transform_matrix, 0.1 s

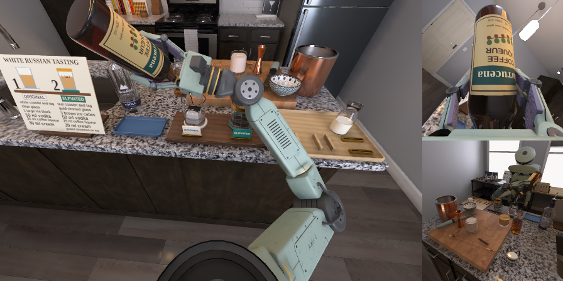R 621 194 287, 2 96 26, 69 -20 69, 77. Base. Head 5 45. Camera 238 7 427, 71 6 -71, 9 -100 0
matrix: -0.719 0.695 0.023 0.621 -0.165 -0.204 0.965 0.194 0.675 0.690 0.261 0.287; gripper: 0.077
base: 0.000 0.000 0.000
head: 0.088 0.784

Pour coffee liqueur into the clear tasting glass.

matrix: -0.718 0.695 0.023 0.621 -0.167 -0.205 0.964 0.194 0.675 0.689 0.264 0.289; gripper: 0.064
